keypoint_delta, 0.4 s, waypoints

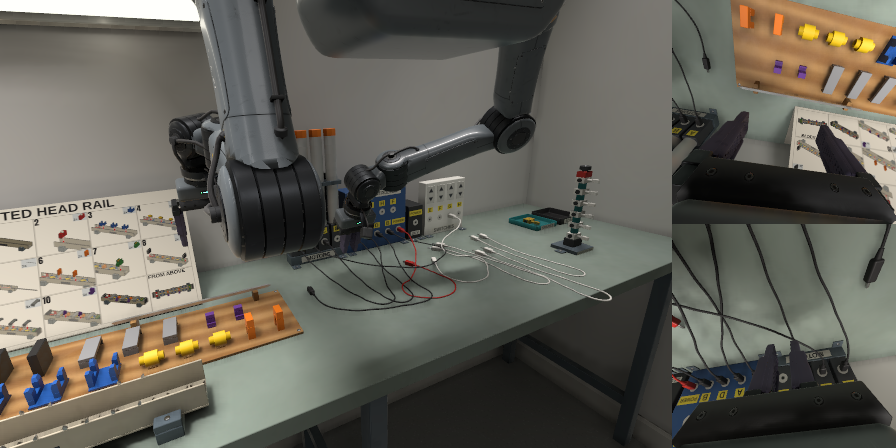R 18 344 865, -17 90 40, -91 0 -40, 20. L -274 226 673, -10 97 23, -91 0 -42, 94. Base. Camera 428, -2 31 95, 100 5 0

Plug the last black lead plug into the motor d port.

R406519381502500500501500501 L500500500 B500500500
